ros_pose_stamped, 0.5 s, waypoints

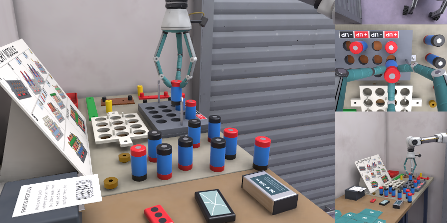R 606 -285 138, 0 0 -100, 34 94 0, 25, tips 0 -17 198, 17 10 199, -17 10 199. Base. Camera 739 512 320, -13 -94 -31, -99 13 -1
pose: {position: {x: 0.6063, y: -0.2848, z: 0.1385}, orientation: {x: -0.175, y: -0.985, z: 0.000, w: 0.001}}
gripper: {position: 0.0253}
thumb: {thumb_x: 0.0000, thumb_y: -0.0172, thumb_z: 0.1978}
index: {index_x: 0.0173, index_y: 0.0103, index_z: 0.1987}
middle: {middle_x: -0.0170, middle_y: 0.0101, middle_z: 0.1987}
base: {forward: 0.0000, left: 0.0000, turn_left: 0.000}

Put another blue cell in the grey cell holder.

pose: {position: {x: 0.6056, y: -0.2850, z: 0.0981}, orientation: {x: -0.175, y: -0.984, z: 0.001, w: -0.001}}
gripper: {position: 0.0105}
thumb: {thumb_x: 0.0000, thumb_y: 0.0007, thumb_z: 0.1919}
index: {index_x: -0.0117, index_y: -0.0048, index_z: 0.1867}
middle: {middle_x: 0.0120, middle_y: -0.0060, middle_z: 0.1867}
base: {forward: 0.0001, left: -0.0001, turn_left: 0.000}
